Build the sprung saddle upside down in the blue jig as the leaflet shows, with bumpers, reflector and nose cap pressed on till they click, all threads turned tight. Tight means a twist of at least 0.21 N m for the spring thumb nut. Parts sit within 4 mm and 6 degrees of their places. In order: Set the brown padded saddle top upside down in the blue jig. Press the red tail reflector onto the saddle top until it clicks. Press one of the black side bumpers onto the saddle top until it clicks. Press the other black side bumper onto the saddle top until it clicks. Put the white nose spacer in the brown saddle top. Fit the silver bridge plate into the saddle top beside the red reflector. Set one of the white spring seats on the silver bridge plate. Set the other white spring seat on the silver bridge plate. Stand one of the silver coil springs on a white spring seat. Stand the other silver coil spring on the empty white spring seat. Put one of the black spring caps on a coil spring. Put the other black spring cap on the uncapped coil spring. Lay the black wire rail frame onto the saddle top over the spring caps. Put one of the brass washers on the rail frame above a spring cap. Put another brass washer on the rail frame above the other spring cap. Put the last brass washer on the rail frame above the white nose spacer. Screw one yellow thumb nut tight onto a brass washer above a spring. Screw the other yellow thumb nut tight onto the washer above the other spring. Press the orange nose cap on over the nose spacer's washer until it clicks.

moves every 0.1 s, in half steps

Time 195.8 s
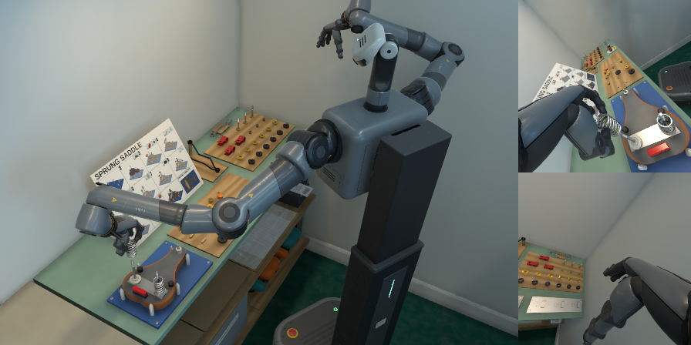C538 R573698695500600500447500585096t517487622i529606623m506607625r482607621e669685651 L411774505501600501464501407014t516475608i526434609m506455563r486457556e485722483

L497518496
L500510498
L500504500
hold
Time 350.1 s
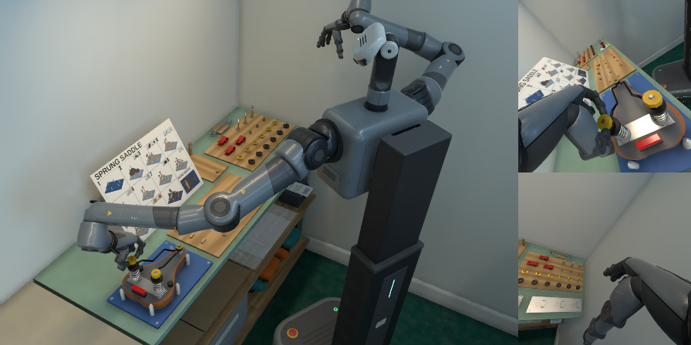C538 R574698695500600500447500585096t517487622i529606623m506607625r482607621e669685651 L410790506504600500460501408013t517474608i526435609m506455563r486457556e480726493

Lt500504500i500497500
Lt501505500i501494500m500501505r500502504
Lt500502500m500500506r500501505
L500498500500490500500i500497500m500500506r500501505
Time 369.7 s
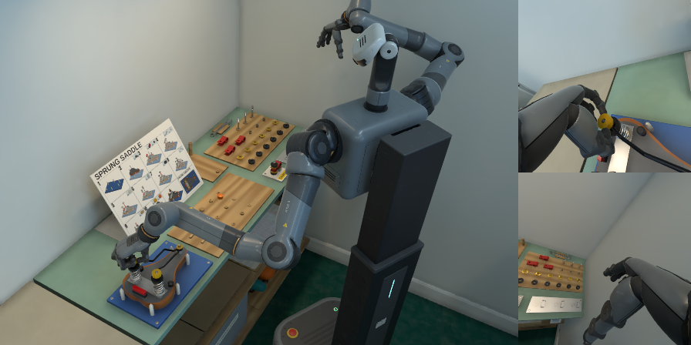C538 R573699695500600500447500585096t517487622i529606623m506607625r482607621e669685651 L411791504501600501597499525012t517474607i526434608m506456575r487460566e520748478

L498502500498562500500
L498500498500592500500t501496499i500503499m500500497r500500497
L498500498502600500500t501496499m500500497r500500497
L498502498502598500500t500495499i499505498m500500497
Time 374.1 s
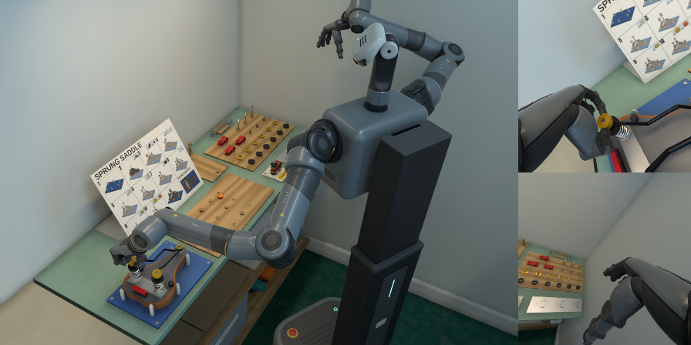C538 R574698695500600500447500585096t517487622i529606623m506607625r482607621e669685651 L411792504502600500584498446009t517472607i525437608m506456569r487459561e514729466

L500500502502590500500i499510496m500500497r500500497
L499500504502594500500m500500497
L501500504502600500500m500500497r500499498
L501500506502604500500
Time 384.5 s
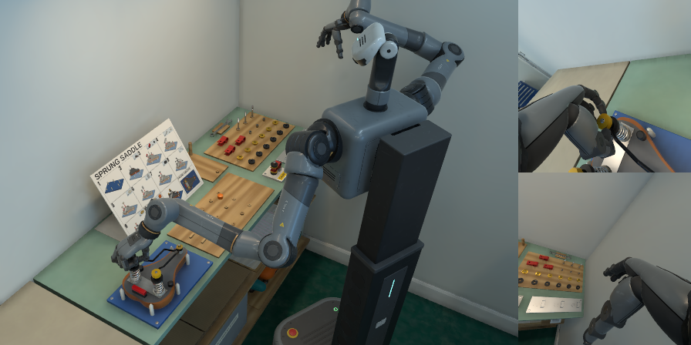C538 R574699695500600500447500585096t517487622i529606623m506607625r482607621e669685651 L411792504501600501593499536013t517475607i526435608m506456574r487460566e519749480

L498498498500608500500t501493498i500508497m500500497r500500497
L498498502500608500500t500494498m500500497r500500497
L496498503502602500500t500494498m500500497r500500497
L498498502502596500500t500493498i499509497m500500497
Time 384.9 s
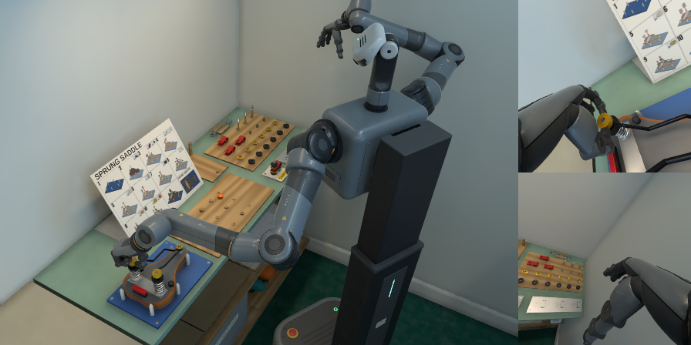C538 R573698695500600500447500585096t517487622i529606623m506607625r482607621e669685651 L411792504502600500591498459010t517473606i526436608m506456570r487460562e516732467

L498498500502592500500m500500497r500500497e448466503
L498498502502592500500t501493498m500500497r500500497
L501498504502598500500m500500497
L501500506502604500500
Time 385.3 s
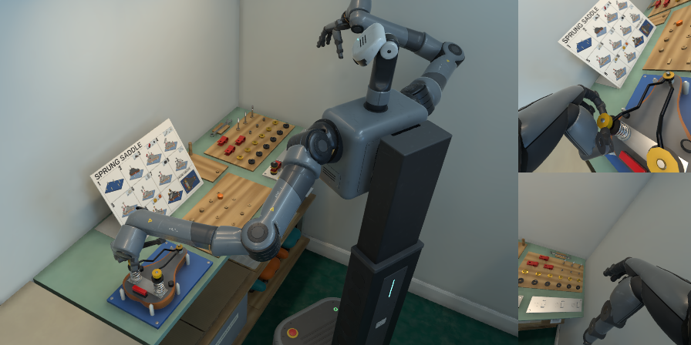C538 R574698695500600500447500585096t517487622i529606623m506607625r482607621e669685651 L410792505501600499543499410009t517472607i526436609m506456566r487460559e503727471

L501498506502610498500t501494498i499508497m500500498r500499499
L503496504500578500500t501497499i500503499m500499500
L502498502500534500500t500501500i500499500m500500501r500500501
Lr500501501
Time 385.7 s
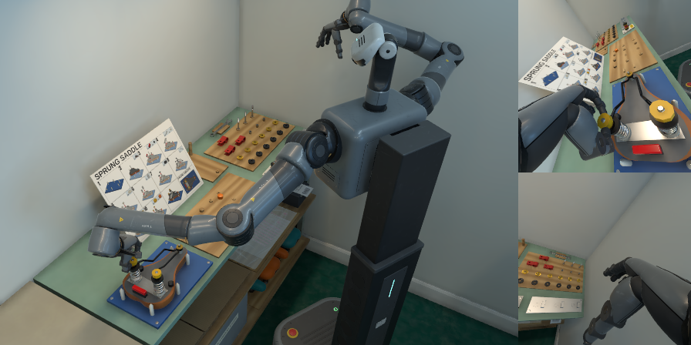C538 R573699695500600500447500585096t517487622i529606623m506607625r482607621e669685651 L410792505501600500488500401011t518473607i526435609m506456565r487459558e489726482

Lt499502500i500499500
Lt500502500i500498500
Lt500505500i500495499m500500501
Lt500505500i500495499m500500504r500500504
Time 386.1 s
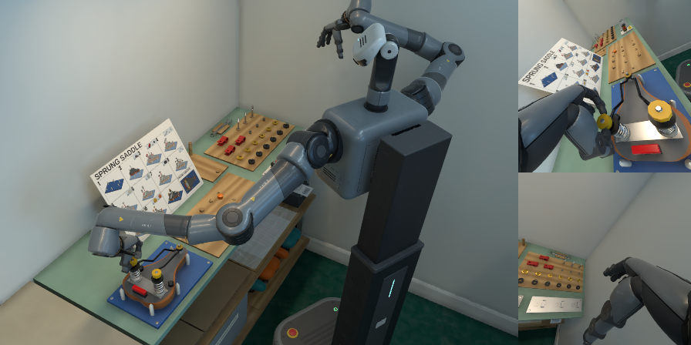C538 R574698695500600500447500585096t517487622i529606623m506607625r482607621e669685651 L410792505501600500488500401015t517476607i526432609m506456566r487460559e489726482

Lt500503500m500500506r500500505
Li500499500m500500506r500500505
Lm500500505r500500504
L500500500500486500500
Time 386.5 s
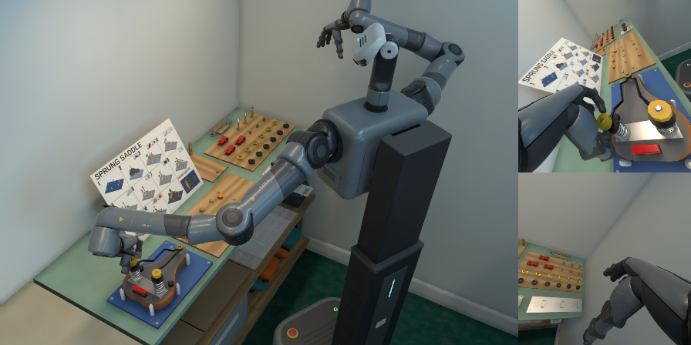C538 R574698695500600500447500585096t517487622i529606623m506607625r482607621e669685651 L410792505501600500488500401019t517479607i526429608m506456573r487460565e489726482

L498500498500446500500
L499500496500414500500r500499501
L501498494500400502500e588500435
L503496494500400502500
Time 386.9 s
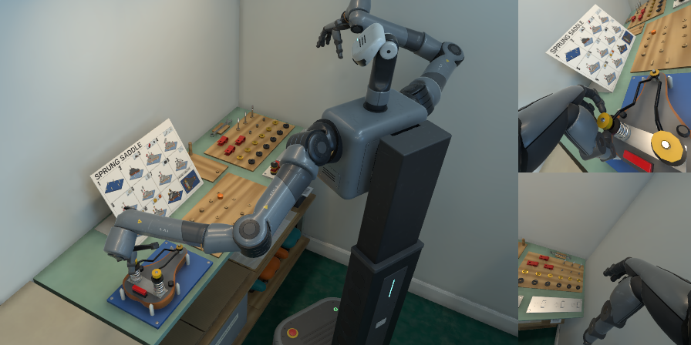C538 R573698695500600500447500585096t517487622i529606623m506607625r482607621e669685651 L410792504502600499542498409019t517479607i526429609m506456575r487460566e502727471

L504498497500406502500e575518470
L502500500500408502500
L500500502500408502500e555544503
L502500502500408502500
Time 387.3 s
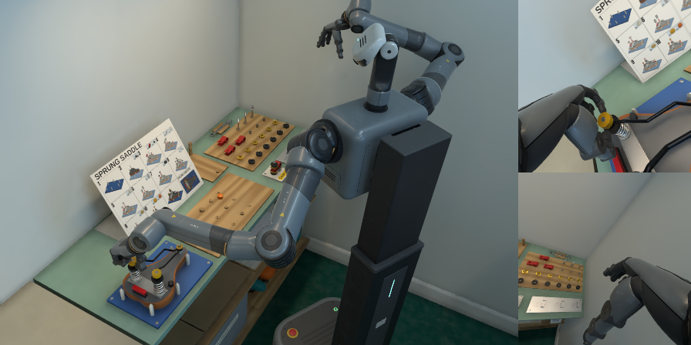C538 R573698695500600500447500585096t517487622i529606623m506607625r482607621e669685651 L411792504502600500591498458019t517479607i526429609m506456575r487459567e516732467

L502500502500406502500
L502500500498402502500
L502500502498398502500
L503500504498404502500t501498500i500502500
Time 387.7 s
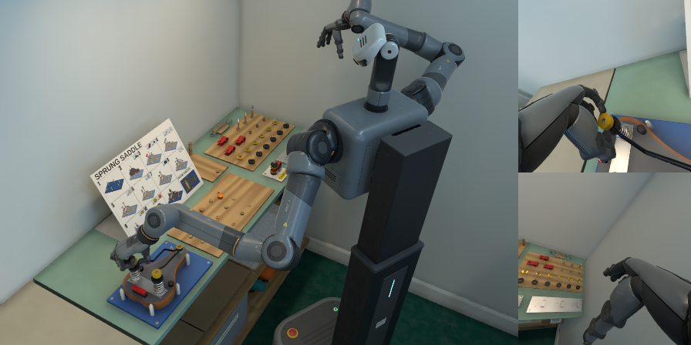C538 R574698695500600500447500585096t517487622i529606623m506607625r482607621e669685651 L411792504501600502596499529019t517479607i526429609m506456575r487459567e519748478

L502500502498436500500t501495500i500504500
Lt500495500i499504500
Li500504500
Lt500503500i500504500
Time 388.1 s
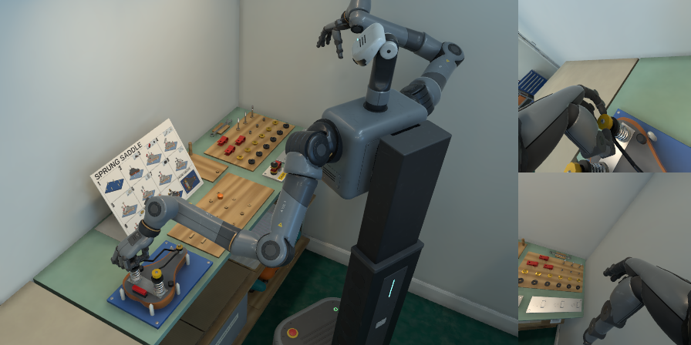C538 R574698695500600500447500585096t517487622i529606623m506607625r482607621e669685651 L412792504500600501584499555013t517475608i526433609m506456575r487459567e517752484

L500500500t500503500i500504500
Lt500500499i500501500
Lt501491498i500507497m500500498r500500498
Lt501484495i499513493m500500497r500500497
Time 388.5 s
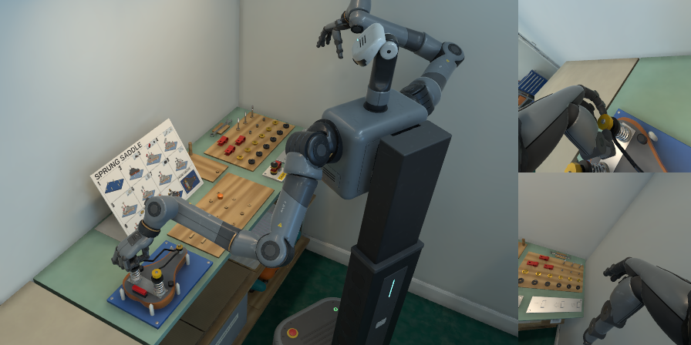C538 R573698695500600500447500585096t517487622i529606623m506607625r482607621e669685651 L411792504500600501584499555013t517476607i526436608m506456574r487459566e516752484

Lt502482494i499515492
L500500500500502500500t502483494i499516492m500500497r500500497
L498498498500522500500t503483494i499516492m500500497r500500497
L498498498500546500500m500500497
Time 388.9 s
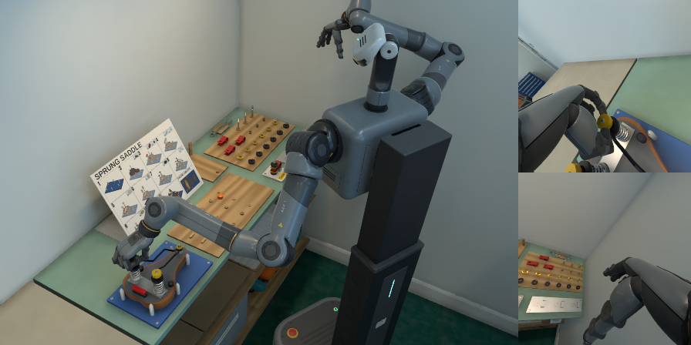C538 R574698695500600500447500585096t517487622i529606623m506607625r482607621e669685651 L411792504501600501587499549009t517473607i525437608m506456570r487459562e517751483

L498498498500560500500t503483493i499517491m500500497r500500497
L498500498500562502500e514460456
L498500498500562502500m500500497r500499497
L498500500500562500500
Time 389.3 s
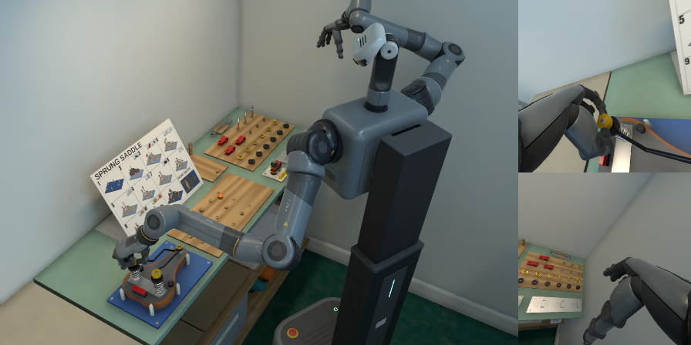C538 R574698695500600500447500585096t517487622i529606623m506607625r482607621e669685651 L411792504501600500600499507009t517472607i525437608m506456567r487459559e520743474

L498500500502562500500m500500497r500499498
L500500500502562500500
L500500498500562500500
L500500500500562500500i499517491m500499499r500499499
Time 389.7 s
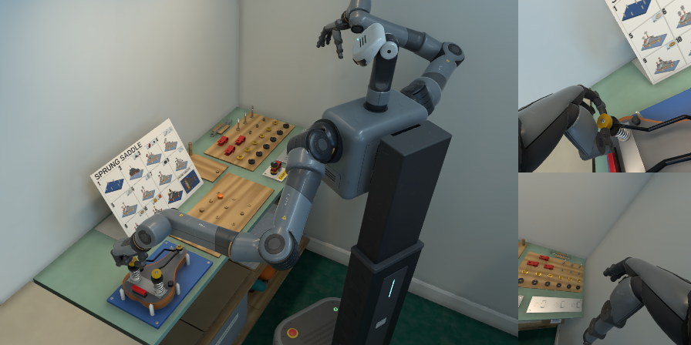C538 R573698695500600500447500585096t517487622i529606623m506607625r482607621e669685651 L411792504501600500592499461009t517472607i525437608m506456564r487458557e517732467

L500500500500562500500
L500500500500562500500
L500500500500562500500
L500500500502562498500
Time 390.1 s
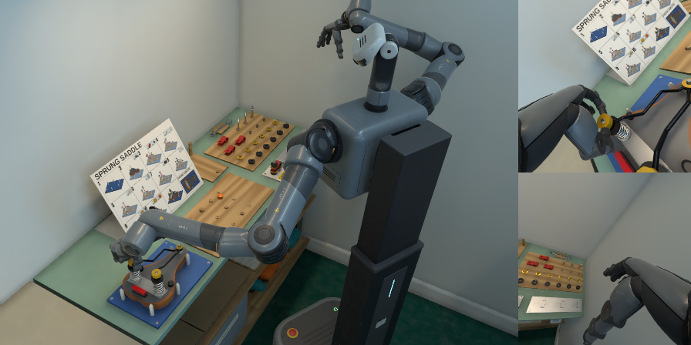C538 R574698695500600500447500585096t517487622i529606623m506607625r482607621e669685651 L410792505501600500565499424010t517472607i525437608m506455564r486457557e509726467

L500500502502562498500
L500500502500560500500
L502498502500540500500
hold
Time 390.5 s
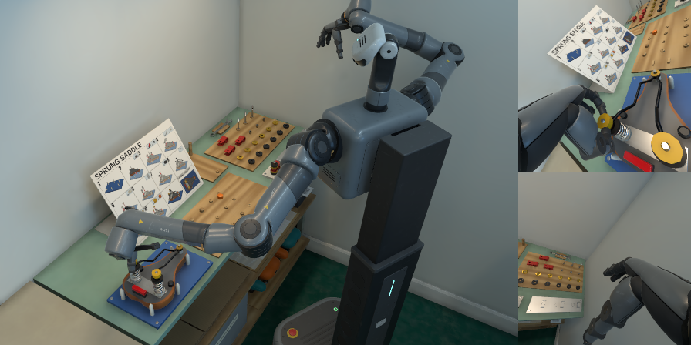C538 R573698695500600500447500585096t517487622i529606623m506607625r482607621e669685651 L410792505501600500532500405010t518473607i525436609m506455564r486457557e500727473

hold
hold
L502498500500514500500
L504498499498528500500
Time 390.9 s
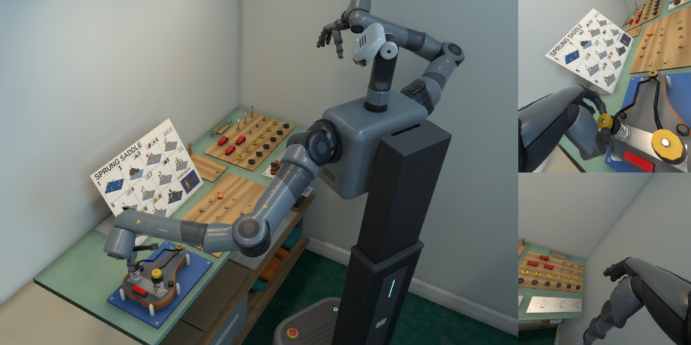C538 R574698695500600500447500585096t517487622i529606623m506607625r482607621e669685651 L410792505501600500528500404010t518473607i525436609m506455564r486457557e499727473

L502498500498532500500
L502498500500530500500
L502498500500520500500
hold
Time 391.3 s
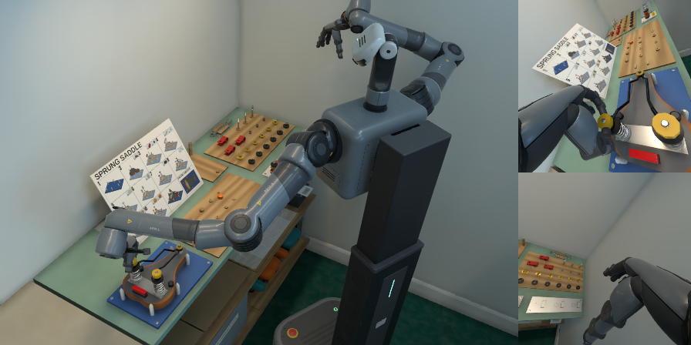C538 R573698695500600500447500585096t517487622i529606623m506607625r482607621e669685651 L410792505501600500509500400010t518473607i525436609m506455564r486457557e494727477

L504498499
hold
L504498499500504500500
L504498499500514500500
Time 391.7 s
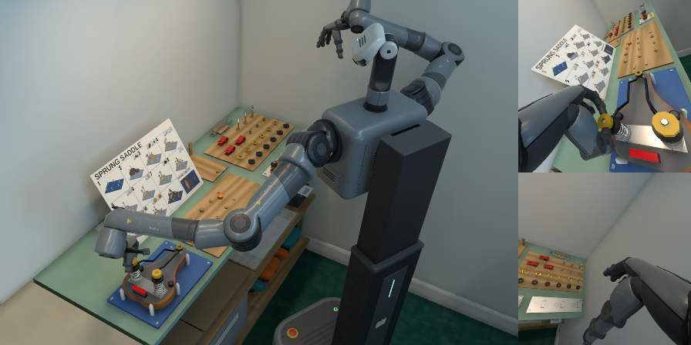C538 R573698695500600500447500585096t517487622i529606623m506607625r482607621e669685651 L410792505501600500506500400010t518473608i525436609m506455564r486457557e494726477

L504498501500524498500
L502498502500530498500
L500498500500530500500
L498496500500518502500
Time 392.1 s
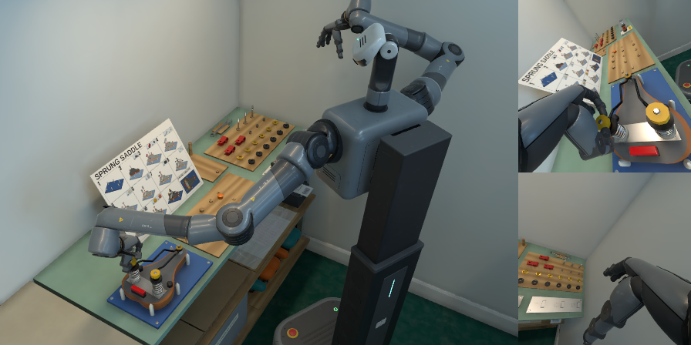C538 R573698695500600500447500585096t517487622i529606623m506607625r482607621e669685651 L411792505502600500486500401009t517472607i525438609m506455564r486457557e489726482

hold
L500496502500502500500
hold
L500498502500498500500
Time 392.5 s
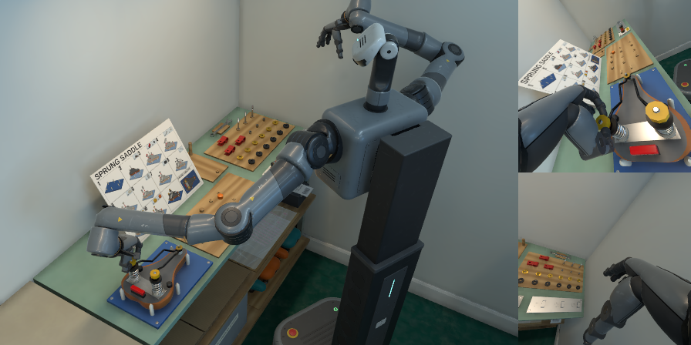C538 R573698695500600500447500585096t517487622i529606623m506607625r482607621e669685651 L410792505501600500486500401009t517472607i525438609m506455564r486457557e488726482

L500496502500488500500
L500496502500478500500
L500496500500482500500
L502496500500490500500
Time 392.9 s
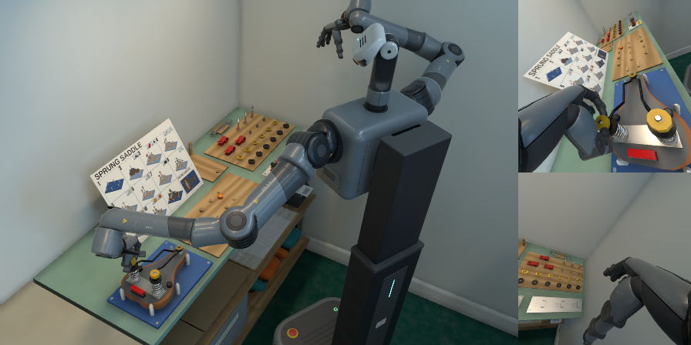C538 R573698695500600500447500585096t517487622i529606623m506607625r482607621e669685651 L411792505502600500498500400008t516472607i525438608m506455564r486457557e491726479

L504498501t504485493i499514492
L506498499t503490495i499510495m500500499r500499499
L508498499t503492497i499507497
Lt503491496i499508496
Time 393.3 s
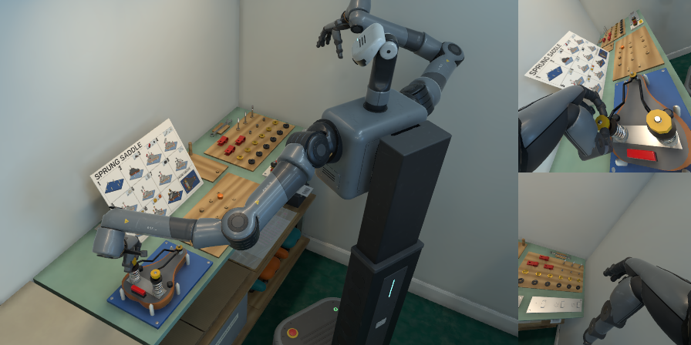C538 R573698695500600500447500585096t517487622i529606623m506607625r482607621e669685651 L411792505502600500499500400009t516472608i525438609m506455563r486456556e493727478

hold
Lt503493497i500506497
Lt503491496i499508496r500501500
Lt503490495i499510495
Lt503488495i499512494
Lt504486494i499513493r500500501
Lt503489496i499511495
Lt501496499i500504499r500499500
Lt500501500i500499500r500500499
Lt500502500i500498500
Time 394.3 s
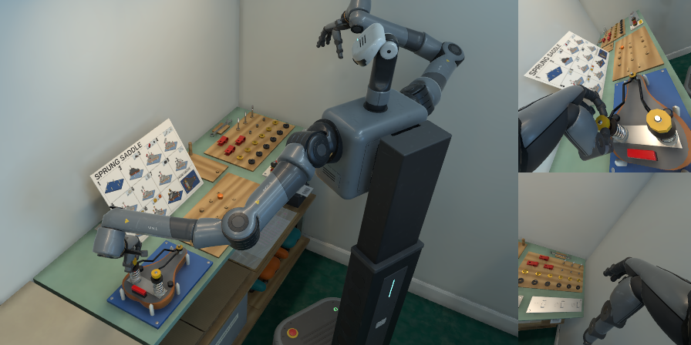C538 R573698695500600500447500585096t517487622i529606623m506607625r482607621e669685651 L412792505502600500499500400010t516473608i525437609m506455563r486457556e493727478

Lt500502500i500498500
Lt500503500i500498499
Lt500506500i500494500m500500502r500501502
Lt501505500i501493500m500500506r500502506
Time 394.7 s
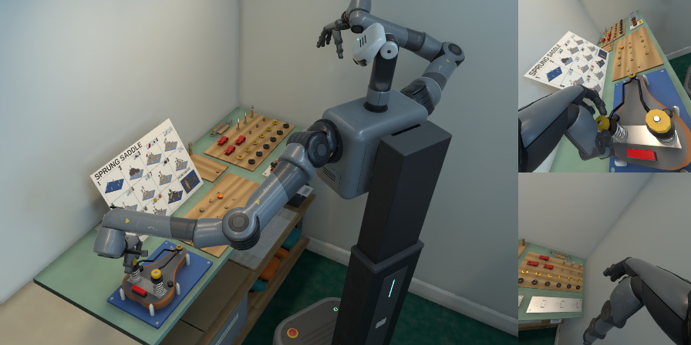C538 R574698695500600500447500585096t517487622i529606623m506607625r482607621e669685651 L412792505502600500499500400017t516478608i526433609m506455564r486458556e493727478

Lm500500507r500503507
Lm500500506r500502507
Lm500500505r500501506
Lm500501505
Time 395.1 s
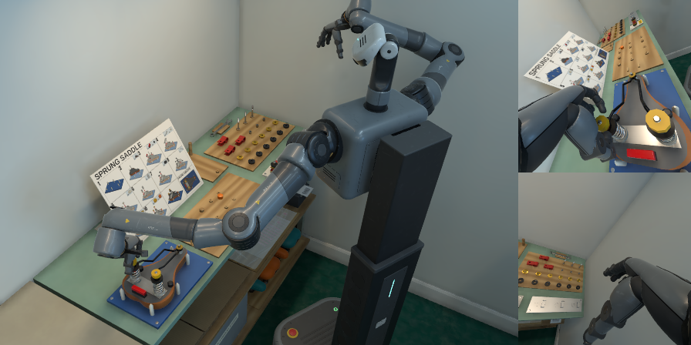C538 R574698695500600500447500585096t517487622i529606623m506607625r482607621e669685651 L412792505502600500499500400021t517479608i526428609m506456572r487460565e493727478

hold
hold
L500486500m500500501
L500474500
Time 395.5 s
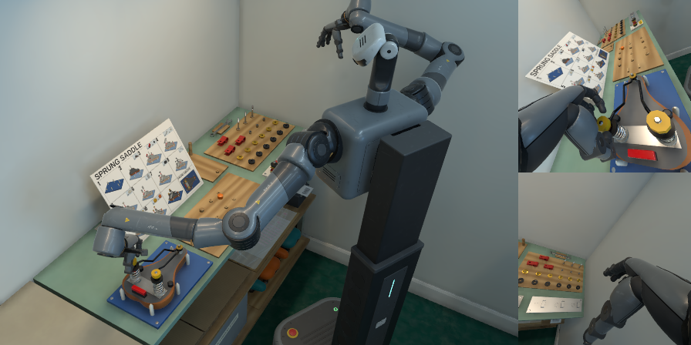C538 R573698695500600500447500585096t517487622i529606623m506607625r482607621e669685651 L412790505502600500499500400020t517479608i526428609m506456575r487460566e493726478

L500472500
L502476500
L502486500
L500496500
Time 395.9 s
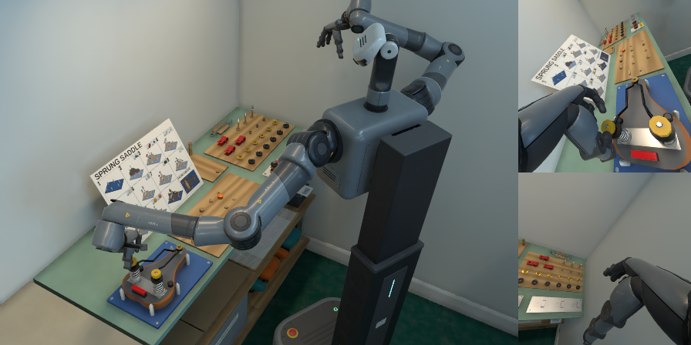C538 R574698695500600500447500585096t517487622i529606623m506607625r482607621e669685651 L412786505502600500499500400020t517480608i526428609m506456575r487460566e494725476

hold
hold
hold
Lt500502503i500496505m500500504
Lt500510512i501486514m500495522
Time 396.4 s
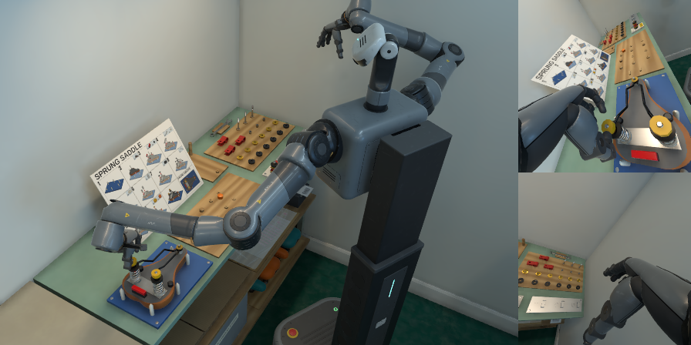C538 R574698695500600500447500585096t517487622i529606623m506607625r482607621e669685651 L412786505502600500499500400021t517480608i526428610m506456575r487460566e494724477

Lt500523515i502473515m500473542
Lt500528510i502471508m500448544
Lt500523503m500447528
Lm500461509
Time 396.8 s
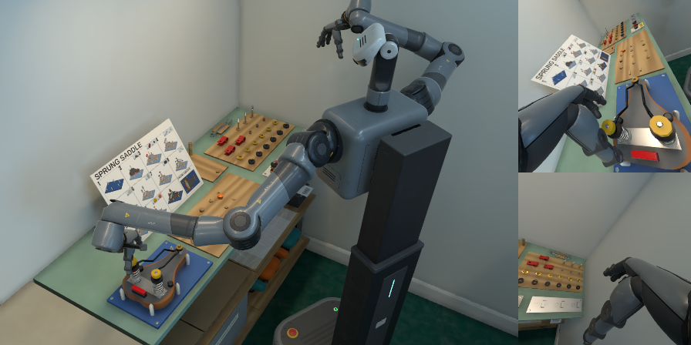C538 R574698695500600500447500585096t517487622i529606623m506607625r482607621e669685651 L412786505502600500499500400086t517507623i529396624m506413624r487460566e494725477

Lm500480500
Lt500502500i500499500
hold
hold
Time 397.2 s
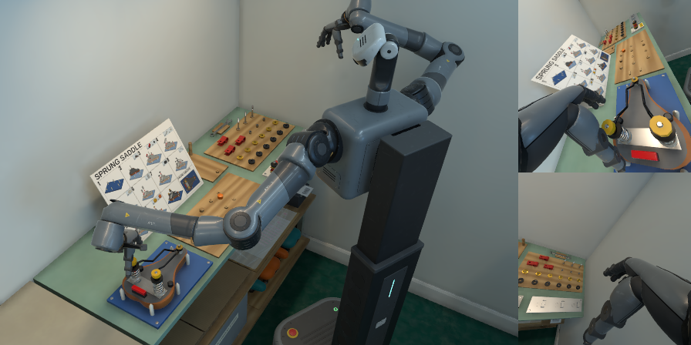C538 R574698695500600500447500585096t517487622i529606623m506607625r482607621e669685651 L412786505502600500499500400096t516513622i529393623m506393624r487460566e494724477

L503478504t500498501i499507502m500503500
L508460513500502500500t500492501i499512501m500509500e506480485
L519466534500512500500t500487501i499511501m500512500
L528484555500524500500t500489501i499511500m500512500
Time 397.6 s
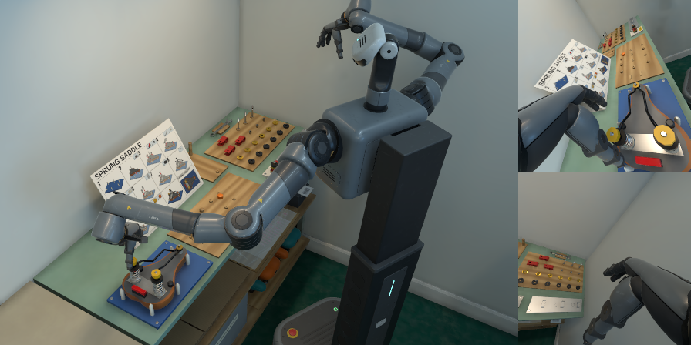C538 R574698695500600500447500585096t517487622i529606623m506607625r482607621e669685651 L414780508501600499495500400086t517505623i528405625m506401624r487460566e495722474

L536502574500530500500t500488500i499511500m500512500
L542518585500534500500t500487500i499511500m500512500
L545524589500536500500t500487500i499510500m500512500
L547524592500536500500t500488500i499511500m500512500e484508516
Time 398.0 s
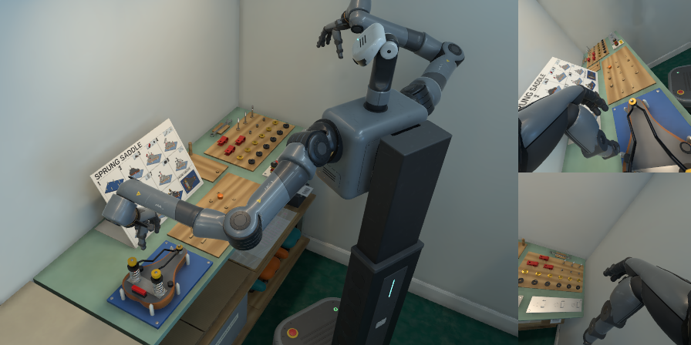C538 R573698695500600500447500585096t517487622i529606623m506607625r482607621e669685651 L422783526501600499470499405057t517490623i527417625m506415624r487460566e494724476

L549524592500536498500t500489500i499511500m500512500
L547522590502536500500t500492500i500505500m500505500
L545522591502536500500t500498500i500504500m500505500
L547524592502536500500t500498500
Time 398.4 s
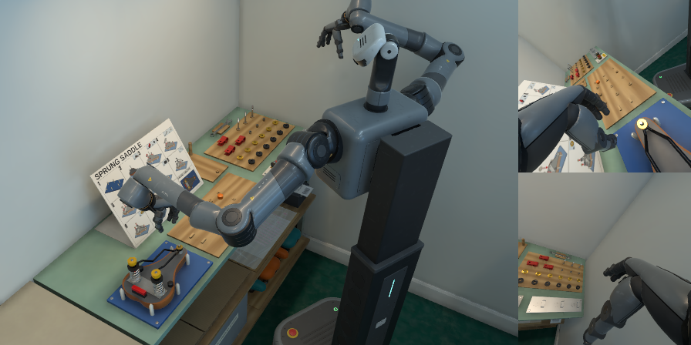C538 R574698695500600500447500585096t517487622i529606623m506607625r482607621e669685651 L433788546501600499445499416038t517480624i526426625m506425625r487460566e489727482

L547524592502536500500i500504500
L547524592500536500500t501491499i500505499m500505499r500499498
L547522592500536500500t500499500i500501500m500501500r500500501
L547522590502536500500i500498500r500500501
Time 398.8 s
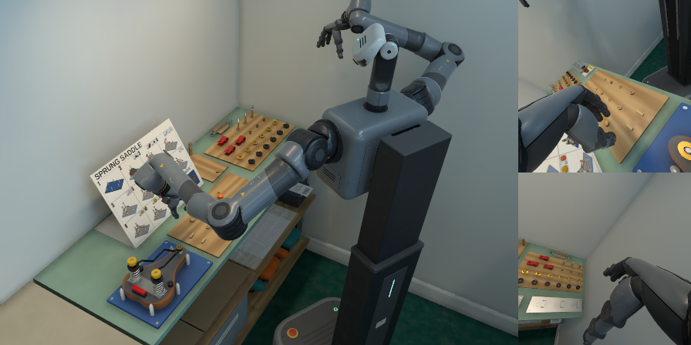C538 R574698695500600500447500585096t517487622i529606623m506607625r482607621e669685651 L443793567501600498424500435028t517475623i526431624m506430624r487460565e483731493

L547524590502536500500
L547524590500534500500m500499500
L547522590500534500500
L545522591502536500500
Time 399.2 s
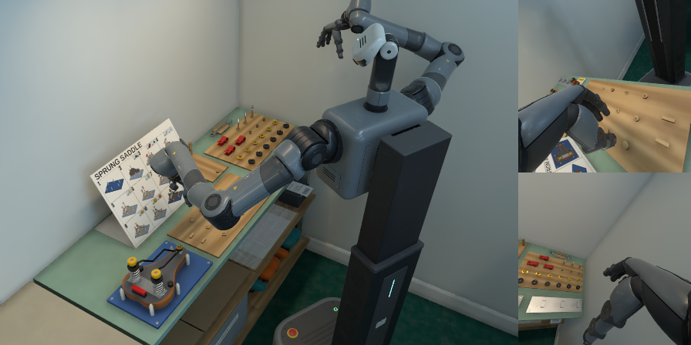C538 R574698695500600500447500585096t517487622i529606623m506607625r482607621e669685651 L454799587501600498409500458034t517479624i526428625m506428624r487460567e478737509

L545524593502536500500
L547524590500536500500
L547522592500536500500
L545522591500534502500
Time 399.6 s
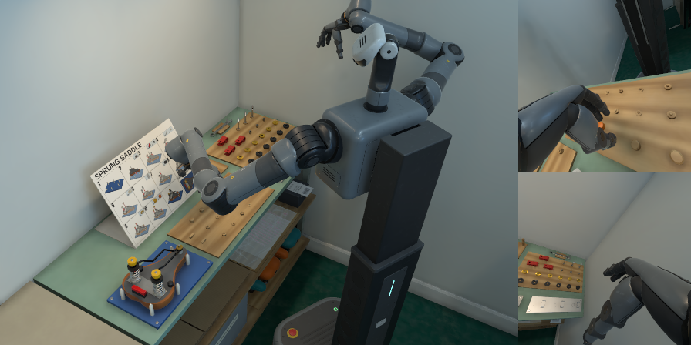C538 R574698695500600500447500585096t517487622i529606623m506607625r482607621e669685651 L464804607501600498401501485034t517479624i526428625m506428624r487460567e477742530

L541520581502532502500
L536520568502526500500
L524522543500516500500
L511524521500508502500
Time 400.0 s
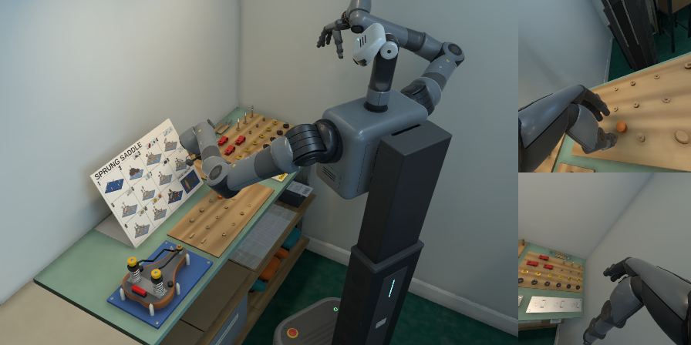C538 R574698695500600500447500585096t517487622i529606623m506607625r482607621e669685651 L471809621500600498400501504034t517479624i526428625m506428624r487460567e480743548

L503520508
L502512502502502500500
hold
L500500500500500500500
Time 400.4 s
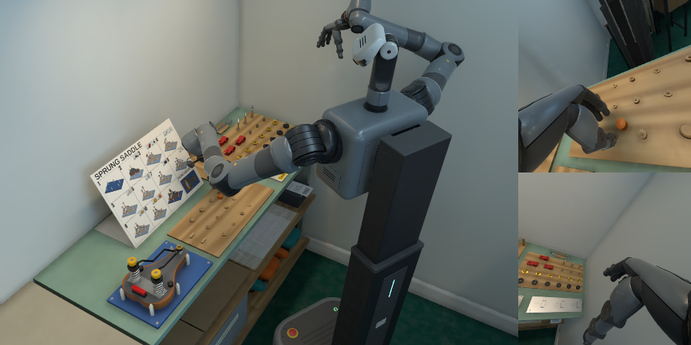C538 R574698695500600500447500585096t517487622i529606623m506607625r482607621e669685651 L472812622500600499400500506034t517479624i526428625m506428624r487460567e481743550

hold
hold
hold
L498508486
L498516472
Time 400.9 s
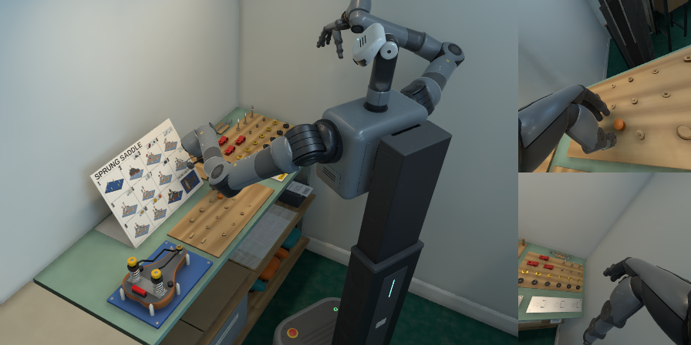C538 R574698695500600500447500585096t517487622i529606623m506607625r482607621e669685651 L472813621500600499400500506034t517479624i526428625m506428624r487460567e481744549

L498518472
L499516480
L499518490500498500500
L500518498
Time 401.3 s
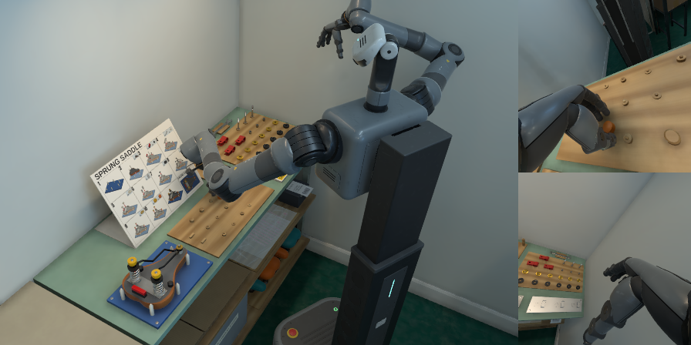C538 R574698695500600500447500585096t517487622i529606623m506607625r482607621e669685651 L471817617500600499400500505034t517479624i526428625m506428624r487460567e481745546

L500512500
hold
hold
Lt500497500i500504500m500502500
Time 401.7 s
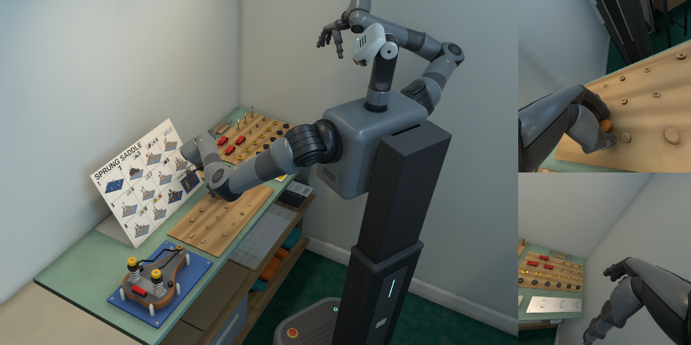C538 R574698695500600500447500585096t517487622i529606623m506607625r482607621e669685651 L471818617500600499400500505034t517479624i526428625m506428624r487460567e482745546

Lt500495500i499506500m500504500
Lt500495500m500504500
Lt500495500i499506500m500504500
Lt500496500i499506500m500504500
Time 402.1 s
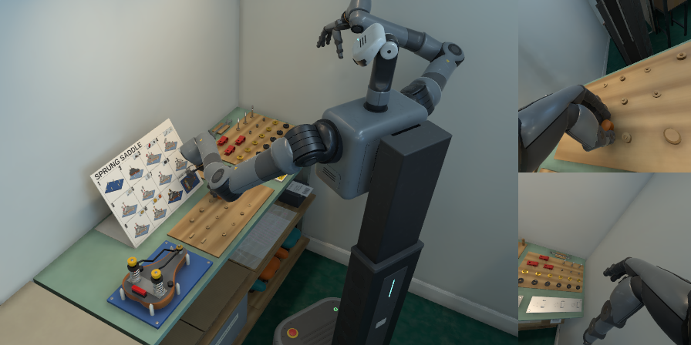C538 R574698695500600500447500585096t517487622i529606623m506607625r482607621e669685651 L471818617500600499400500505022t517473624i525435625m506433624r487460567e482745546

Lt500496500i499506500m500504500
Lt500496500i499506499m500505500
Lt500501500i500502499m500505500
Lt500501500m500505500
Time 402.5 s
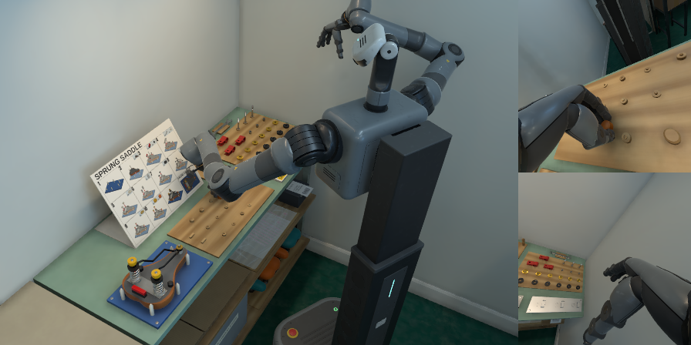C538 R574698695500600500447500585096t517487622i529606623m506607625r482607621e669685651 L471818617500600499400500505017t517472624i525440625m506438625r487460567e482745546

Lt501492498i500504499m500502499
Lt502478493i499510497m500506496r500500497
Lt502476492i499511497m500507496
Lt502476492i499512496m500509496r500500497
